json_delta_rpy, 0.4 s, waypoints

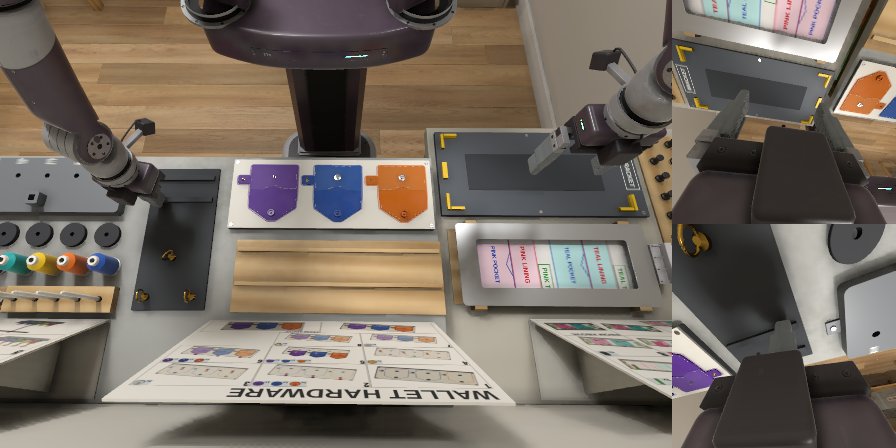R 383 -328 32, 0 0 -100, -17 -98 0, 0. L 377 412 177, 0 0 -100, 0 -100 0, 94. Base. Camera 654 41 682, -32 -1 -95, -1 100 0

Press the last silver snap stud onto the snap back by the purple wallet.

{"right": {"position": {"x": 2.1, "y": -1.0, "z": -0.2}, "rotation": {"roll": 0.3, "pitch": 0.1, "yaw": 0.0}}, "left": {"position": {"x": 0.9, "y": -1.3, "z": 0.4}, "rotation": {"roll": 0.1, "pitch": 0.0, "yaw": 0.0}}, "base": {"forward": -0.2, "left": 0.2, "turn_left": 0.0}}
